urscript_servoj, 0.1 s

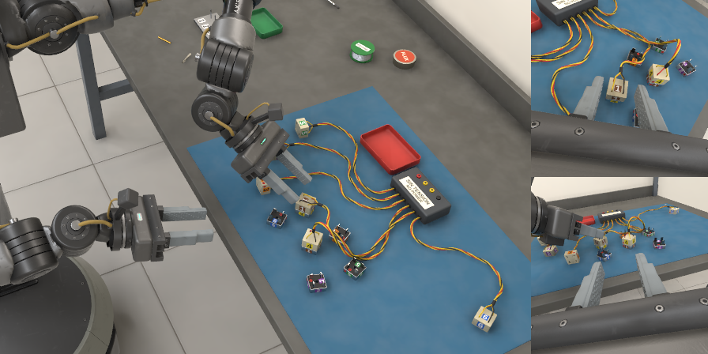R joints 62 -15 -85 77 -9 -19 -125, 453 379 87, 22 96 -19, 97 -20 13, 43. L joints 7 98 -27 135 -48 -60 -28, 426 579 55, 67 47 -57, 58 -82 0, 43. Torso joints 652. Camera 1160 91 1061, -58 33 -75, 46 89 4
servoj([1.0800, -0.2685, -1.4787, 1.3521, -0.1496, -0.3398, -2.1780]) # right
rq_move(155) # right
servoj([0.1293, 1.7024, -0.4659, 2.3559, -0.8437, -1.0553, -0.4802]) # left
rq_move(156) # left
set_torso([0.652])

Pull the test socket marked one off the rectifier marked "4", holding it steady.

servoj([1.0799, -0.2678, -1.4787, 1.3530, -0.1492, -0.3399, -2.1783]) # right
servoj([0.1520, 1.6874, -0.5798, 2.2965, -0.6228, -1.0642, -0.6683]) # left
